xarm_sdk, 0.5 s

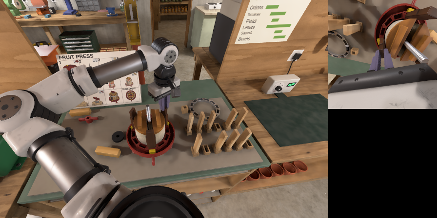R 642 -67 1075, 1 0 -100, -50 87 0, 11. Base. Camera 250 -11 1469, 69 -10 -72, -14 -99 0
arm.set_servo_cartesian([642.3, -66.9, 1074.7, -179.7, 0.4, -150.0])
arm.set_gripper_position(84)
base.move(0.0, 0.0, 0.0)

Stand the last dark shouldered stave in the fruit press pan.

arm.set_servo_cartesian([642.2, -66.9, 1075.7, -179.8, 0.3, -150.0])
arm.set_gripper_position(200)
base.move(0.1, 0.0, 0.0)
